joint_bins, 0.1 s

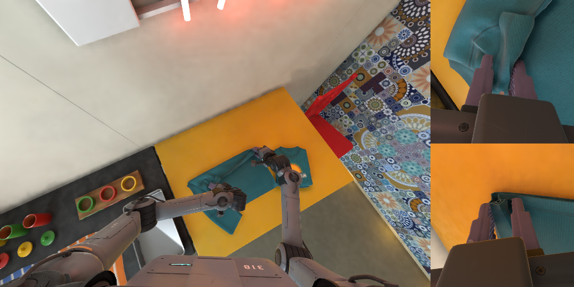R joints -9 0 11 88 -34 -46 82, 461 -221 828, 50 28 -82, -72 -40 -57, 23. L joints 17 6 -84 81 -15 -106 65, 257 13 831, 28 50 -82, -41 -71 -57, 23. Torso joints 592. Base. Camera 212 2 1697, 31 1 -95, 3 -100 0

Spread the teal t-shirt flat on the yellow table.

128 128 128 129 128 128 128 79 128 128 128 129 128 127 128 80 128 128 128 128
